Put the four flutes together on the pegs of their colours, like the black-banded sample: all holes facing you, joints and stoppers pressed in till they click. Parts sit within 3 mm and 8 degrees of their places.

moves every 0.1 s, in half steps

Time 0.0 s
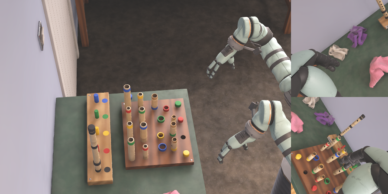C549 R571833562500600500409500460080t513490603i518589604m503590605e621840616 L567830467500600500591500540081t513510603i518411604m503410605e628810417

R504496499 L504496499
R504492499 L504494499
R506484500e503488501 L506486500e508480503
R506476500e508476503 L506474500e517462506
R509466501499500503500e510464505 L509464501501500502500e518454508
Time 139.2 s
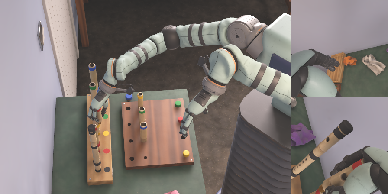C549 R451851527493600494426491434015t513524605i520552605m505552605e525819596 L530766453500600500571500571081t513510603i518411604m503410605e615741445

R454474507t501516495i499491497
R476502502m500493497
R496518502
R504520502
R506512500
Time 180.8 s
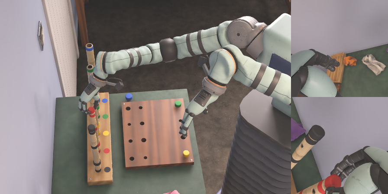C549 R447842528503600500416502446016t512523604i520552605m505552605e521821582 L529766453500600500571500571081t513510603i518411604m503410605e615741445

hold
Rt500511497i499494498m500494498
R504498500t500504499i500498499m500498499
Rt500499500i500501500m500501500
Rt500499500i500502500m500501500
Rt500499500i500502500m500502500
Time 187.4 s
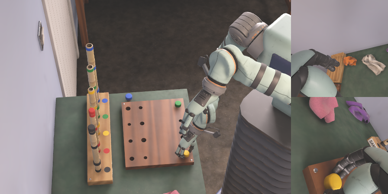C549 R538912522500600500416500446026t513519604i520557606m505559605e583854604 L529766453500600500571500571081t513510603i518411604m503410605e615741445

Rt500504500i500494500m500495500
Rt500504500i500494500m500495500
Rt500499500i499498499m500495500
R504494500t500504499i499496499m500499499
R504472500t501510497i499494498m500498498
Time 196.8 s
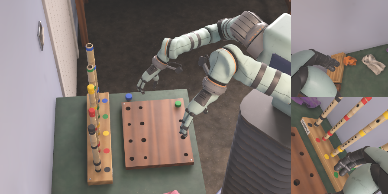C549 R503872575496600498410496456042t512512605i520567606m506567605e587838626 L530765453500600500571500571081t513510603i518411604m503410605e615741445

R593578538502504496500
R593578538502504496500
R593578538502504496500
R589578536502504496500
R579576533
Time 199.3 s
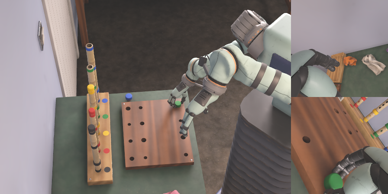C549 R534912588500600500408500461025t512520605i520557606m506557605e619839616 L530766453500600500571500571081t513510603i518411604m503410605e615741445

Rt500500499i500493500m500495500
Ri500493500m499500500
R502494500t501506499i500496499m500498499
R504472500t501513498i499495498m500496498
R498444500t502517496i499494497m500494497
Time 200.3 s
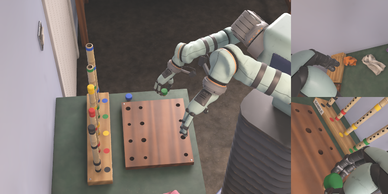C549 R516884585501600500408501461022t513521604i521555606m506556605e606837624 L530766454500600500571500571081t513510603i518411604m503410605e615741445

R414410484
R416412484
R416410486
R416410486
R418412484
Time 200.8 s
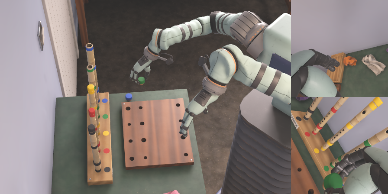C549 R491860581501600500408501461022t513521604i521555606m506556605e576831630 L530766453500600500571500571081t513510603i518411604m503410605e615741445

R418412484
R416412486e404454488
R416410486e408452480
R418410486t502513497i498493498m499494498
R418410486t502515496i498492498
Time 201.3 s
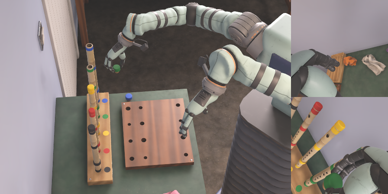C549 R467837577501600500408501461022t513521604i520555606m505556605e549816626 L529766453500600500571500571081t513510603i518411604m503410605e615741445

R418410486t502516496m499493498
R418412484
R420418485i499491497
R436444489e447464451
R456478493
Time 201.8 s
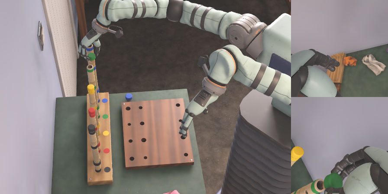C549 R446818573501600500408501461021t513521604i521555605m505555605e529799615 L529766453500600500571500571081t513510603i518411604m503410605e615741445

R478508494
R496522498
R504522500
R504514500
R504506500
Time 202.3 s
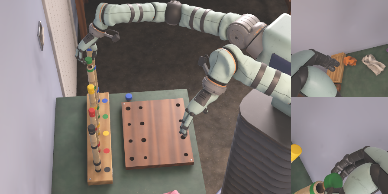C549 R444823573500600500408500461021t513521604i521555605m505555605e528801612 L530766454500600500571500571081t513510603i518411604m503410605e615741445

hold
hold
hold
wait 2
R506496502
hold
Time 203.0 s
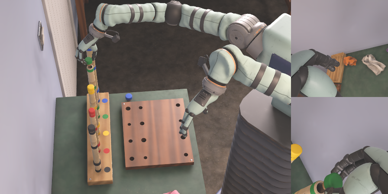C549 R444823573500600500408500461021t513521604i521555605m505555605e528802612 L529766453500600500571500571081t513510603i518411604m503410605e615741445

R506494500
hold
hold
hold
R504502500
R504506500502500500500
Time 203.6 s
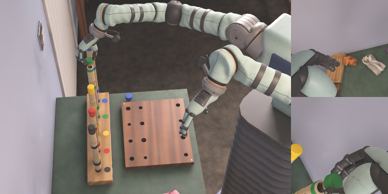C549 R444823573500600500408500461021t513521604i521555605m505555605e528802613 L530766453500600500571500571081t513510603i518411604m503410605e615741445

R504508500
R504510500
R506514500
R506514500
R504508500
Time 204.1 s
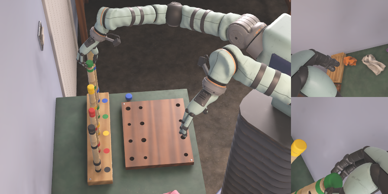C549 R444827573500600501408501461021t513521604i521555605m505555605e529804613 L529766453500600500571500571081t513510603i518411604m503410605e615741445

hold
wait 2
R504496500t500508498i499495499m500497499
R504498500t500501500i500499500m500499500
Rt500499500i500501500m500501500
Rt500499500i500502500m500502500
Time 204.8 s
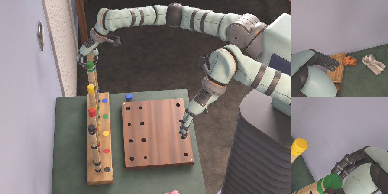C549 R444829573500600501408501461024t513519605i521556606m505556605e529804613 L530766453500600500571500571081t513510603i518411604m503410605e615741445

Rt500499500i500502500m500503500
R504498500t500498500i500503500m500503500
R504508500498500502500t500492500i500509500m500508500
R504520500496500508500t500494500i499508500
R504538502494500512500
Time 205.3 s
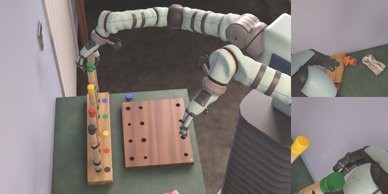C549 R444832573497600499408497461039t512513605i520565606m505565605e530807613 L529766453500600500571500571081t513510603i518411604m503410605e615741445

R506554502494500514500
R506552502494500512500m501501500
R504542500
R502532500
R500526500500500502500
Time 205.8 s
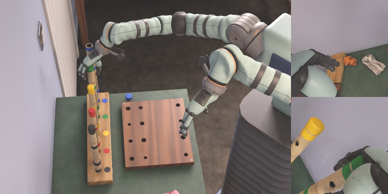C549 R444845573490599495408489461041t512513605i520566606m506566605e535817614 L530766453500600500571500571081t513510603i518411604m503410605e615741445

R498524502
R498532504
R498534506
R496534506
R498524504
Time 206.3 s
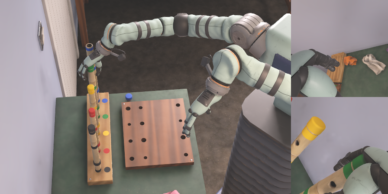C549 R444845573488599495409487461041t512513605i520566606m506566605e535818613 L531765453499600500571500571081t513510603i518411604m503410605e615741445

R500510502
R502500500
R504492500
R506490500
R508492498
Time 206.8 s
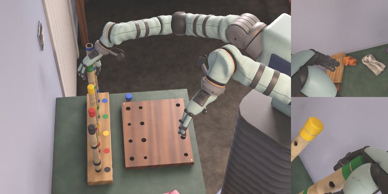C549 R444844573490599495408489461041t512513605i520566606m506566605e535817614 L529766454500600500571500571081t513510603i518411604m503410605e615741445

hold
hold
hold
R502470500t500498500i500501500m500502500
R502438502i500502500
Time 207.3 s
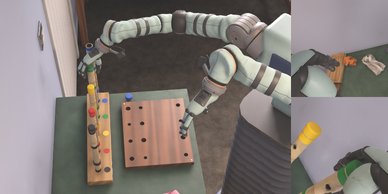C549 R444840573490599496409489461042t512512605i520566606m506567605e535815615 L529766453500600500571500571081t513510603i518411604m503410605e615741445

R504406500e484458504
R510390504e484448506
R532416523500502498500e506460524
R557458545500504498500e535488541
R571512559502506496500e559526547
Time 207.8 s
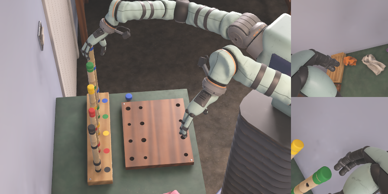C549 R452822579490599496408490463044t512511605i520568606m506568605e537806621 L530766453500600500571500571081t513510603i518411604m503410605e615741445

R577554565502506496500e575546547
R577574567502506496500e585556540
R575580563502508494500e587558530
R569590557502508494500
R563598549502506494500
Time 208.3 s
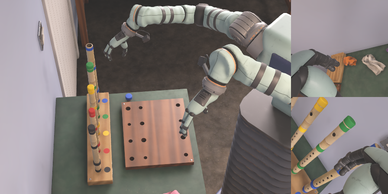C549 R471844596494600498405494469044t512511605i520568606m506568605e559821630 L530766454500600500571500571081t513510603i518411604m503410605e615741445

R551604539502506494500
R541612531502508496500
R528618521502508496500e543560469
R516620514502506496500e527560459
R508620504500506496500
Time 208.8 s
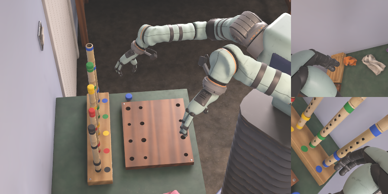C549 R479877603498600499403498475044t512511605i520568606m506568605e573836625 L530766454500600500571500571081t513510603i518411604m503410605e615741445

R504622500502506496500
R502618498502504498500
R502610498
R504586500
R504556500
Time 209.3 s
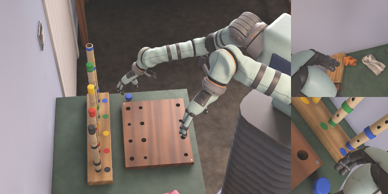C549 R479905603500600500403500477044t512511605i520568606m506568605e573846614 L529766453500600500571500571081t513510603i518411604m503410605e615741445

R502526500
R502506500
hold
hold
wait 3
R500496500
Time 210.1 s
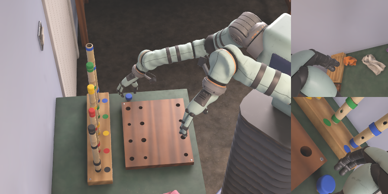C549 R479909603500600500403500477044t512511605i520568606m506568605e573847613 L530766453500600500571500571081t513510603i518411604m503410605e615741445

hold
hold
hold
R502504498t500506500i500495500m500495500
R502514498
R504520498i500495500m500495500
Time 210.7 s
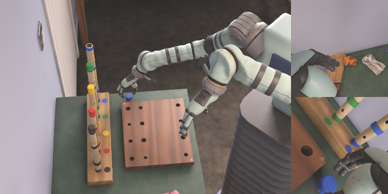C549 R479910602500600500403500477039t512513605i520566606m506565605e572847612 L530766453500600500571500571081t513510603i518411604m503410605e615741445

R504520498t500505500i500494500m500495500
R502512500t500505500i500494500m500495500
Ri500493500m500495500
Rt500505500i500493500m500495500
Rt500500499i500499500m500494500
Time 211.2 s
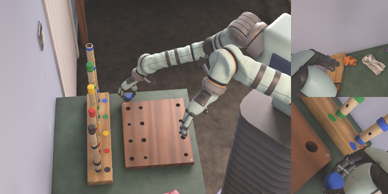C549 R479914602500600500403500477026t512519605i520557606m506558606e571848611 L530766453500600500571500571081t513510603i518411604m503410605e615741445

Rt501507499i499496499m500498499
R502492500t501513497i499494498m499497498
R502468500t501516496i499493497m499496497e506500504
R502440500i499493498
R504410500t502515496i499491498m500493498
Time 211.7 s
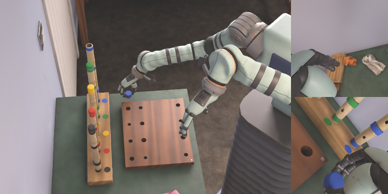C549 R479908602500600500403500477024t512521604i520557605m505557605e573847612 L529766453500600500571500571081t513510603i518411604m503410605e615741445

R502386500t502516496
R502376500500498500500i499490497m500492498
R502374500500496500500
R498374498498494498500e483452540
R494374498498494498500e475448536
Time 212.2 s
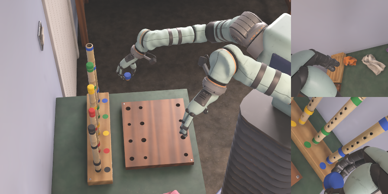C549 R479876602500600500403500475023t512520604i521556605m505557605e572837624 L530766453500600500571500571081t513510603i518411604m503410605e615741445

R486374496500492500500e465442535
R478378494500492500500
R468382493500494500500
R458382491500494500500
R448386489498494500500
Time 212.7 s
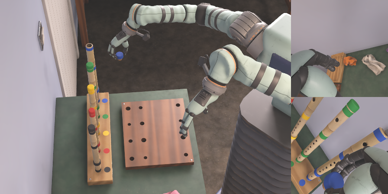C549 R471843601500600501405500469023t512520604i521556605m505557605e559818631 L530766453500600500571500571081t513510603i518411604m503410605e615741445

R442392487498494500500
R436396487500494500500e424434475
R432398487500494502500e423428467
R430400485500494502500e425420459
R432410485500494502500
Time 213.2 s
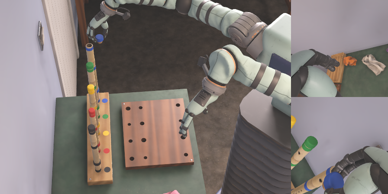C549 R452815597501600500407501463023t512520604i521556605m505557605e538797625 L529766453500600500571500571081t513510603i518411604m503410605e615741445

R446452491
R464498495502498502500
R484524496
R498528500500500502500
R504524502
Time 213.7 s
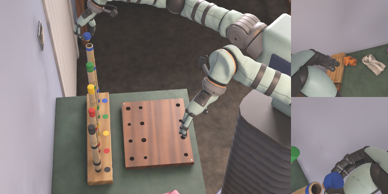C549 R442814596501600500408501461023t512520604i521556605m505557605e531792618 L529766453500600500571500571081t513510603i518411604m503410605e615741445

R504514500
R504504498
hold
hold
hold
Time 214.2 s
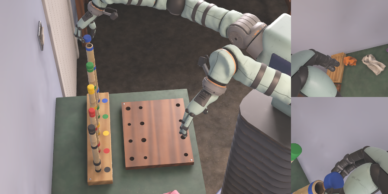C549 R442816595500600500408500461023t512520604i521556605m505557605e532794618 L530766453500600500571500571081t513510603i518411604m503410605e615741445

hold
hold
R506498502
R508498500
hold
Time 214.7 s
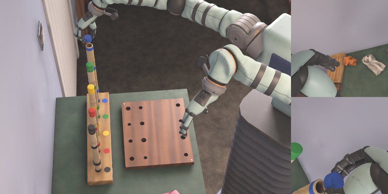C549 R443816596500600500408500461023t512520604i521556605m505557605e532794619 L529766453500600500571500571081t513510603i518411604m503410605e615741445

hold
hold
R506500500500500498500
R508506498498500496500
R508508498
R506510500
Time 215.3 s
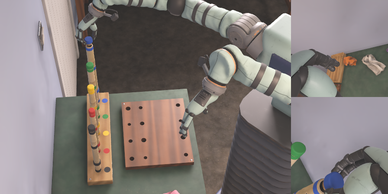C549 R443818595502600499408502461023t512520604i521556605m505557605e532795619 L529766453500600500571500571081t513510603i518411604m503410605e615741445

R504514500
R504514500
R504508500
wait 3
Rt501508498i499495499m500496499
R504498500t500501500i500499500m500499500
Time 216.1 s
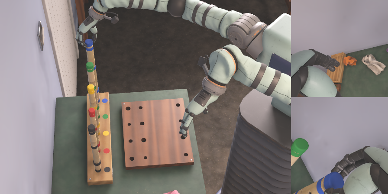C549 R443822595502600499408502461023t512520604i521556605m505557605e532797619 L530766453500600500571500571081t513510603i518411604m503410605e615741445

Rt500499500i500501500m500501500
Rt500499500i500502500m500502500
Rt500499500i500502500m500503500
R504498500t500498500i500503500m500503500
R504506500500500504500t500493500i500508500m500508500
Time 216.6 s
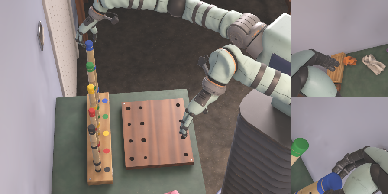C549 R443822595502600499408502461029t512518605i521559606m505560606e532797619 L529766453500600500571500571081t513510603i518411604m503410605e615741445

R506518500498500508500i500508500
R506538500496500512500i499506500
R506554502496500514500
R504550502496500510500
R504540500498500506500t501500500
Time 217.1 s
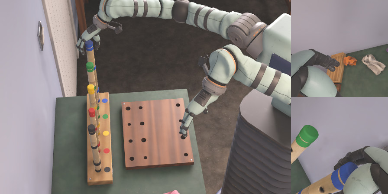C549 R443833595493600497408492461043t512511605i520567606m505567606e537807621 L530766453500600500571500571081t513510603i518411604m503410605e615741445

R502532500
R500526502
R500524502
R500532504
R496534506
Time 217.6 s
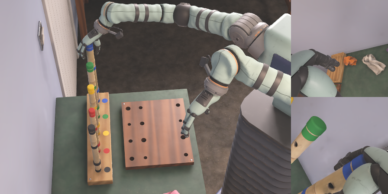C549 R443838595490599496408489461043t513511605i520567606m505567606e538811620 L531765453500600500571500571081t513510603i518411604m503410605e615741445

R496534508
R498522506
R500510504
R502500502
R504492500
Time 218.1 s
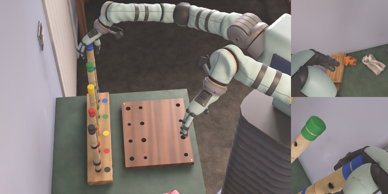C549 R443838595491600496408490461043t513511605i520567606m505567606e538810620 L530766453500600500571500571081t513510603i518411604m503410605e615741445

R506490500
hold
R508492498
hold
hold
